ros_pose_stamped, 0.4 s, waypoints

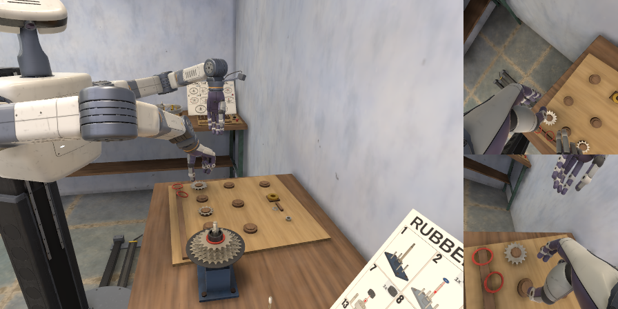R 438 196 103, -2 1 -100, 38 93 1, 58, tips 15 10 125, 24 83 125, 6 84 125, -10 40 66, -21 39 59. L 470 363 239, 12 -67 -74, 13 -73 68, 31, tips 24 -57 117, 21 -103 125, 4 -103 125, -12 -104 122, -28 -102 103. Base. Camera 734 -654 526, -19 91 -36, 98 21 0
right_pose: {position: {x: 0.4382, y: 0.1965, z: 0.1032}, orientation: {x: -0.193, y: -0.981, z: -0.005, w: 0.009}}
right_gripper: {position: 0.0582}
right_thumb: {thumb_x: 0.0146, thumb_y: 0.0103, thumb_z: 0.1247}
right_index: {index_x: 0.0235, index_y: 0.0832, index_z: 0.1253}
right_middle: {middle_x: 0.0063, middle_y: 0.0838, middle_z: 0.1250}
right_ring: {ring_x: -0.0099, ring_y: 0.0401, ring_z: 0.0658}
right_little: {little_x: -0.0213, little_y: 0.0393, little_z: 0.0593}
left_pose: {position: {x: 0.4700, y: 0.3627, z: 0.2394}, orientation: {x: 0.928, y: 0.081, z: 0.031, w: 0.361}}
left_gripper: {position: 0.0313}
left_thumb: {thumb_x: 0.0238, thumb_y: -0.0570, thumb_z: 0.1168}
left_index: {index_x: 0.0212, index_y: -0.1033, index_z: 0.1250}
left_middle: {middle_x: 0.0042, middle_y: -0.1033, middle_z: 0.1253}
left_ring: {ring_x: -0.0125, ring_y: -0.1037, ring_z: 0.1218}
left_little: {little_x: -0.0277, little_y: -0.1023, little_z: 0.1034}
base: {forward: 0.0000, left: 0.0000, turn_left: 0.000}

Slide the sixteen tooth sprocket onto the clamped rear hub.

right_pose: {position: {x: 0.4088, y: 0.2637, z: 0.0543}, orientation: {x: -0.174, y: -0.985, z: 0.002, w: -0.013}}
right_gripper: {position: 0.0585}
right_thumb: {thumb_x: 0.0148, thumb_y: 0.0100, thumb_z: 0.1247}
right_middle: {middle_x: 0.0062, middle_y: 0.0843, middle_z: 0.1250}
right_ring: {ring_x: -0.0099, ring_y: 0.0401, ring_z: 0.0659}
right_little: {little_x: -0.0211, little_y: 0.0394, little_z: 0.0594}
left_pose: {position: {x: 0.4698, y: 0.3628, z: 0.2391}, orientation: {x: 0.928, y: 0.080, z: 0.031, w: 0.362}}
left_gripper: {position: 0.0314}
left_thumb: {thumb_x: 0.0238, thumb_y: -0.0570, thumb_z: 0.1167}
left_index: {index_x: 0.0211, index_y: -0.1032, index_z: 0.1254}
left_middle: {middle_x: 0.0041, middle_y: -0.1037, middle_z: 0.1256}
left_little: {little_x: -0.0281, little_y: -0.1024, little_z: 0.1036}
base: {forward: 0.0000, left: 0.0001, turn_left: 0.000}
